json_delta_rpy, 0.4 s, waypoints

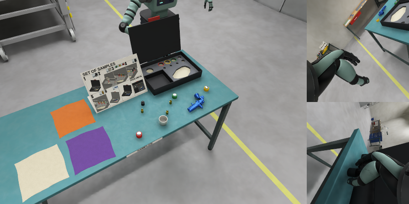R 452 -202 24, 45 -15 -88, 33 94 0, 43, tips 13 12 105, 17 67 105, 4 68 105. L 359 272 304, 0 0 -100, -100 0 0, 50, tips 13 -8 105, 18 -71 105, 4 -71 105. Base. Camera 1768 -1099 1180, -58 33 -75, 50 87 0

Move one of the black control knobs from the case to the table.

{"right": {"position": {"x": 0.3, "y": 0.1, "z": 0.0}, "rotation": {"roll": 0.0, "pitch": -0.1, "yaw": 0.0}, "grip": 0.44, "thumb": {"thumb_x": -0.1, "thumb_y": 3.5, "thumb_z": 0.0}, "index": {"index_x": 0.0, "index_y": -4.2, "index_z": 0.0}, "middle": {"middle_x": 0.0, "middle_y": -4.9, "middle_z": 0.0}}, "left": {"position": {"x": -0.1, "y": -0.3, "z": -0.1}, "rotation": {"roll": 0.1, "pitch": 0.0, "yaw": 0.0}, "thumb": {"thumb_x": 0.1, "thumb_y": 0.2, "thumb_z": 0.0}, "index": {"index_x": 0.0, "index_y": 0.4, "index_z": 0.0}, "middle": {"middle_x": 0.0, "middle_y": 0.2, "middle_z": 0.0}}}
